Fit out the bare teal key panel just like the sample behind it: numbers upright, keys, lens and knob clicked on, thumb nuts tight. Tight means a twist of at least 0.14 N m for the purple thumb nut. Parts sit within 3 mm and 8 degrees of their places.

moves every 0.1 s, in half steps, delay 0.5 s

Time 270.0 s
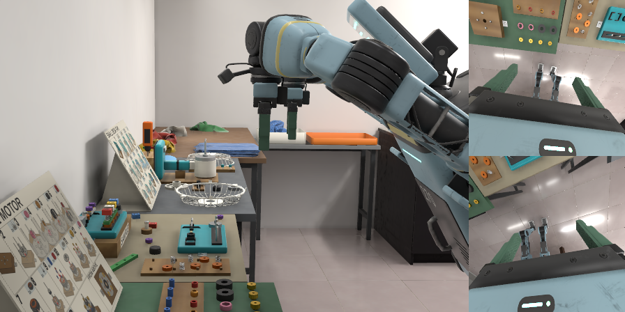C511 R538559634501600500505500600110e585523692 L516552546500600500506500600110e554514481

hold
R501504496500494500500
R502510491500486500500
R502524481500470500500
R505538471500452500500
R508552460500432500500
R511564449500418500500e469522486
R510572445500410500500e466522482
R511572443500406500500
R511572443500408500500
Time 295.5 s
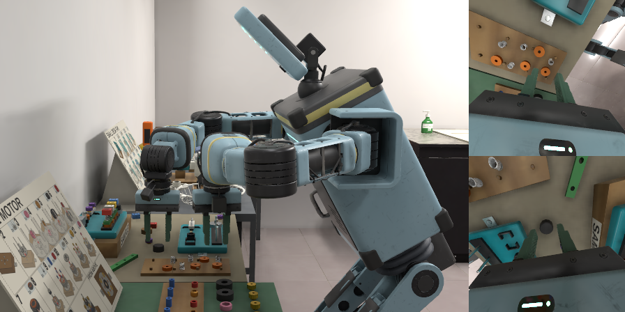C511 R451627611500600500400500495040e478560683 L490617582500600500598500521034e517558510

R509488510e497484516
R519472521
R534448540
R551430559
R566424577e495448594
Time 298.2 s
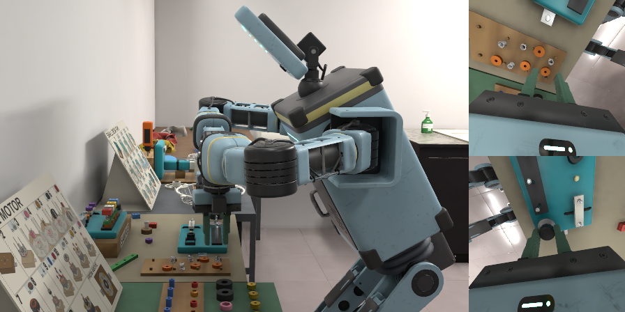C511 R487621653500600500400500495028e481552729 L490617582500600500598500521034e517558510

R500502500
hold
hold
R500506500
R500510500
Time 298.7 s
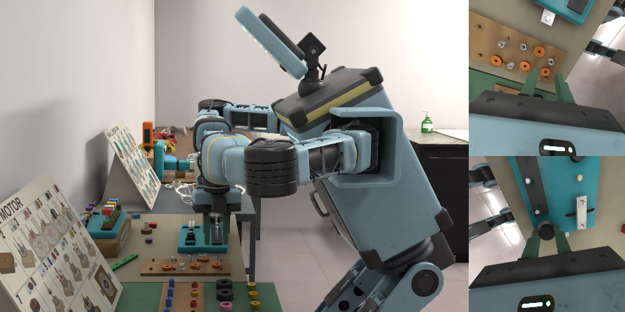C511 R488624653500600500400500495028e481553729 L490617582500600500598500521034e517558510

R500512500
R500514500
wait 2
R500508500
R500502500
R500500500
R500496500
hold
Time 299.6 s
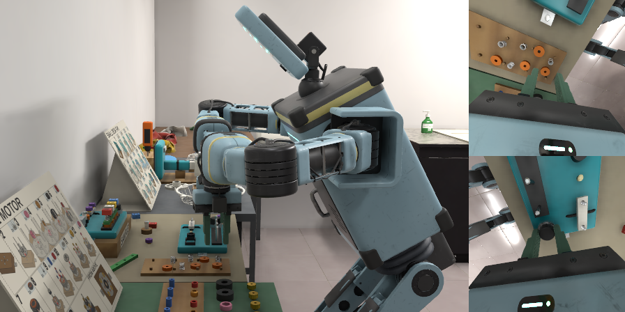C511 R488625653500600500400500495028e481554729 L490617582500600500598500521034e517558510

hold
R500498500 L503506490
R500500500 L505514482
L505528482
L503540486
L502544492
L500542498
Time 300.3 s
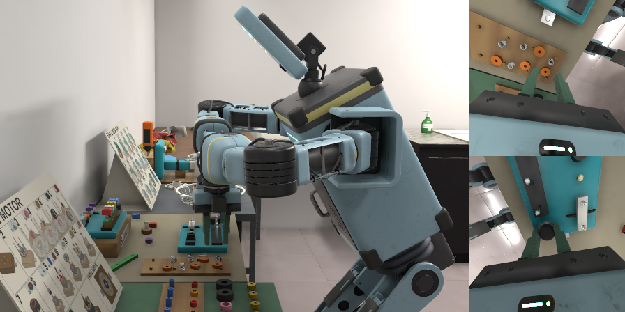C511 R488625653500600500400500495028e481554729 L490618582500600500598500520034e517558510

L500532500
R500500500500500500510 L500520500500500500478
R500500500500500500509
hold
hold
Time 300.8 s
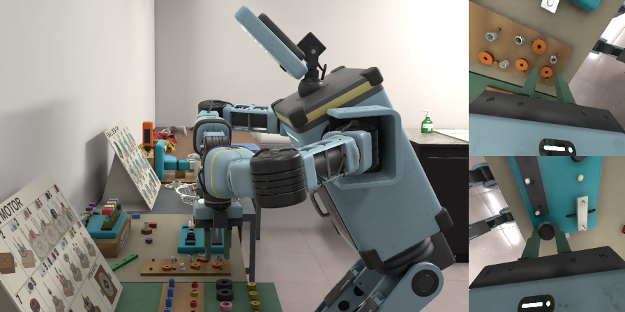C511 R488625653500600500400500495028e481554729 L491627578500600500598500521034e520562508

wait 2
R500486500 L500488500
R498472500500500500492 L500472502
R492460494 L501450512500502500500e488472507
R481458487e500472492 L499434528500504500500e475464515
R458470472e493478474 L497436552500506500500e456468536
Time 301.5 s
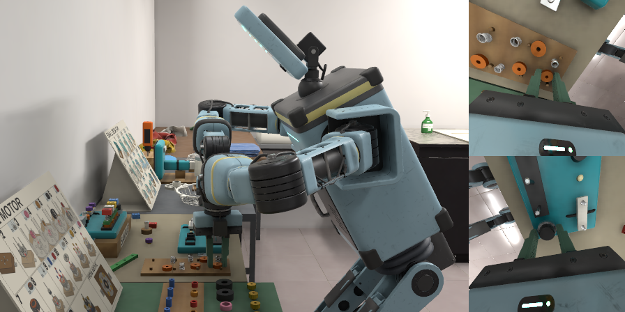C511 R488625653500600500400500495037e481554729 L491630578500600500598500521023e520564508

R434488455e488492461 L496448576500508500500
R413500443 L495470598500512500500
R400502433 L496488608500514500500
R394500430 L497498600500512500500
R394502430 L496502584500510500500
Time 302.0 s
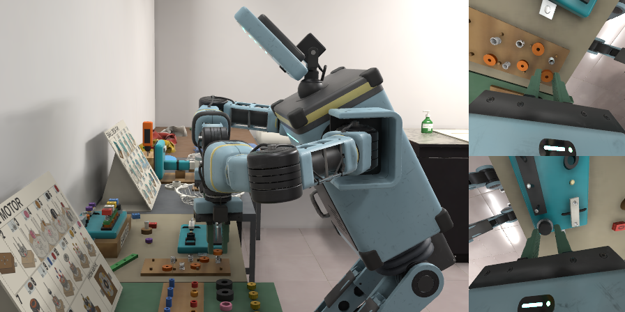C511 R486617652500600500400500495029e481550728 L491620581500600500598500519023e518559509

R404510435e493512414 L499508558502506500500
R417518444 L500508536502504500500e482502533
R440518459 L499506516
R463514474
R483510489
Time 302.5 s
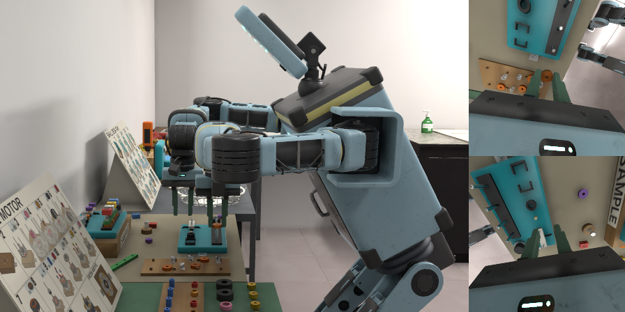C511 R463616636501600501400501495029e477551711 L489613606500600499600500509023e499556530

hold
hold
hold
L500502500
L500504498
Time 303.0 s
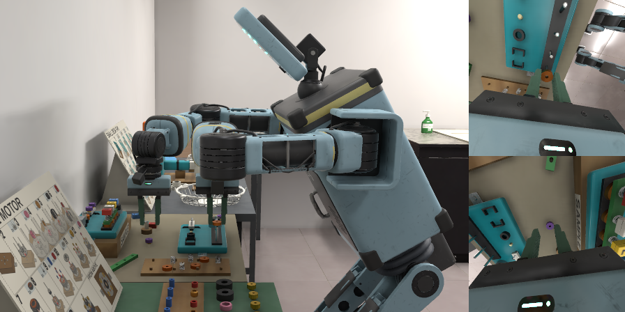C511 R444619623501600500400501495029e477555692 L489614615500600500600500506023e494556539

L500508498
L502510500
L502512500
L500510500
L500506500
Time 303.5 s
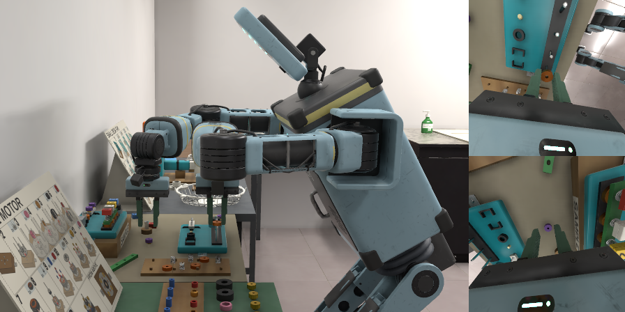C511 R443620623500600500400500495029e477555692 L489615615500600500600500506023e494556538

hold
hold
R500500502
R499506510 L500506500
R499514518 L500516500
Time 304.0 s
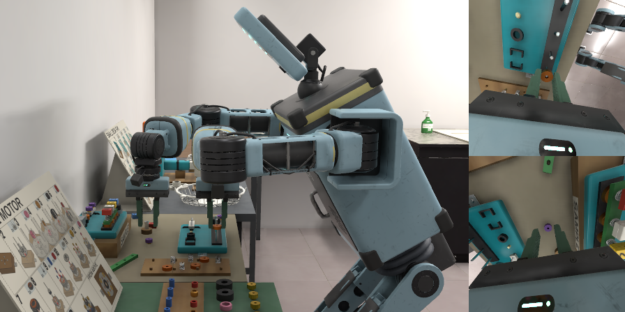C511 R443620623500600500400500495029e477555692 L489617614500600500600500506023e494558538

R499528518 L500528500
R499540514 L500536500
R500546506 L500532500
R500544502 L500522500
R500532500
R500520500500500500471 L500502500500500500510
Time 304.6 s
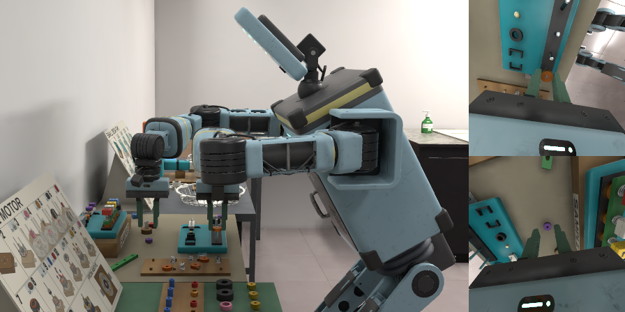C511 R443621624500600500400500495029e477556694 L489619614500600500600500506023e494559538

L500500500500500500509
R500502500
hold
R500498500
hold
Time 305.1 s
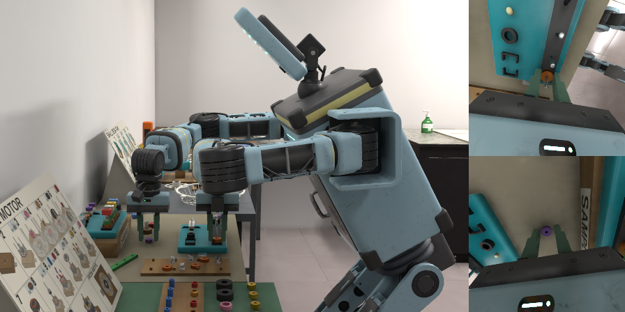C511 R443631626500600500400500495029e477562694 L489626614500600500600500506023e494563539

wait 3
R502488502500492500500e500486504 L500488500
R506474504500480500500e498478508 L500472500
R514454507500462500500e499470522 L500450500
R523444511500444500500e500468530 L498438498500498500503
R525442515500426500500e500466530 L491442490500492502500
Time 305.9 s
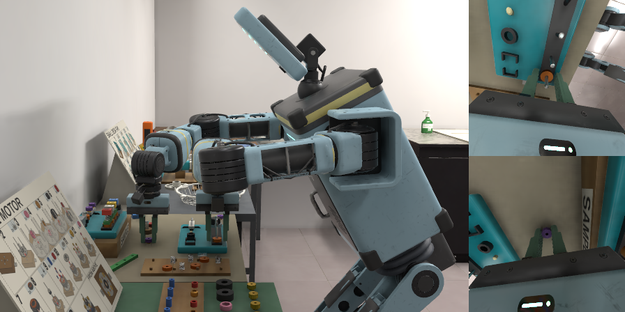C511 R443632626500600500400500495019e477562694 L489626614500600500600500506032e494563539

R531458518502414498500e502476534 L485460479500482500500
R533478518502408498500e502488532 L468480458500466500500
R533490518500406500500e502494534 L451494439500448500500
R533498518500408500500e502498530 L438500421500434500500
R533500520500408500500e501500528 L429502410500424500500
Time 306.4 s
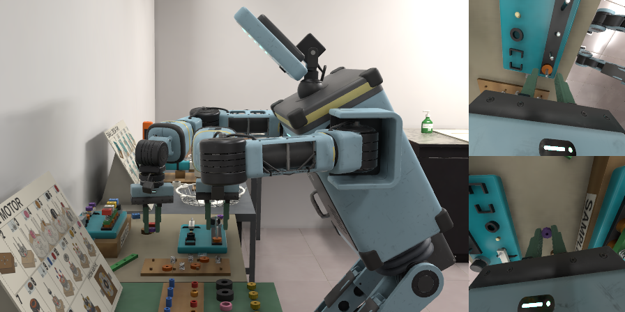C511 R446624628499600500405499468019e476556698 L489616614500600500600500506035e495558538

R533500518502406500500e504500530 L425504402500418500500
R533502518502406500500e503502526 L427512404498418500500
R533500518500406498500e503500524 L435524413498428500500
R533502520500406498500e503502524 L446534429500440500500
R533500520500406500500e503502524 L461528450500458500500
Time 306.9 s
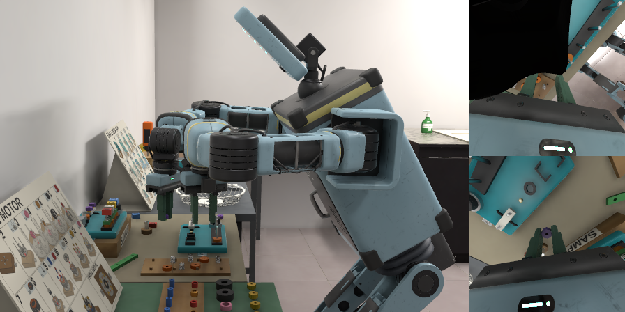C511 R454618633500600500461500408019e477553707 L479611601500600500590500543035e501555528

R533500518502410500500e505496524 L476516471498476502500
R529504516502420500500 L489508487498488502500
R523508513500434500500
R517514511500454498500
R508508506500474500500
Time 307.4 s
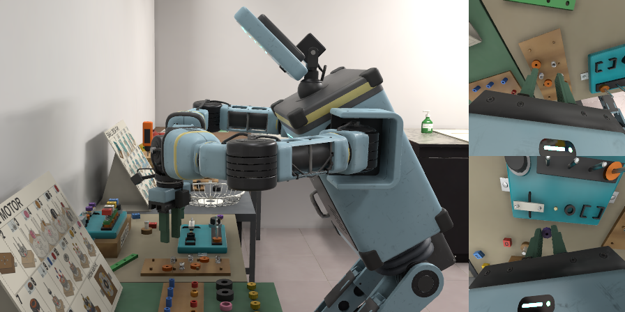C511 R463618638500600500546500411019e478553714 L461615577501600500542499591035e509557518

R504506502500488500500
hold
hold
hold
R500500500
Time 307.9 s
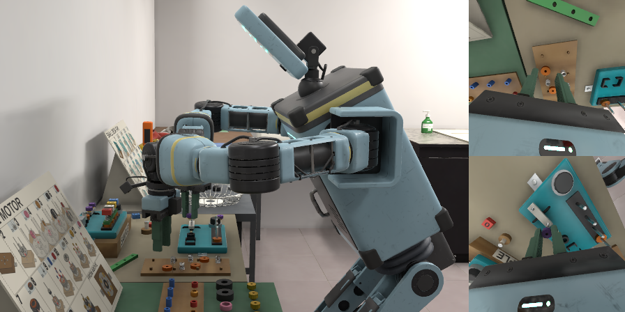C511 R470619642500600500591500459019e479554719 L458618573500600500531500595035e509558517

R502504502
R502508502
R502510500
R500512500
R500512500
R500512500
